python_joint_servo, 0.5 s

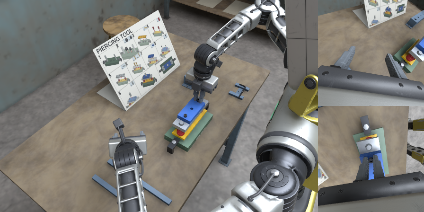R joints 108 39 -112 117 -82 74 166, 380 -134 141, 0 0 -100, -100 4 0, 12. L joints 77 69 -90 114 -89 26 -12, 489 170 159, 51 -64 -57, -78 -63 0, 76. Torso joints 482. Base. Camera 115 562 879, 37 -57 -73, -84 -54 0
right.servo_j([1.887, 0.682, -1.961, 2.038, -1.434, 1.297, 2.903])
right.gripper.move(0.012)
left.servo_j([1.337, 1.209, -1.567, 1.997, -1.562, 0.455, -0.208])
left.gripper.move(0.076)
torso.move(0.482)
base.move(0.000, 0.000, 0.000)

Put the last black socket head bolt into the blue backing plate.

right.gripper.move(0.027)
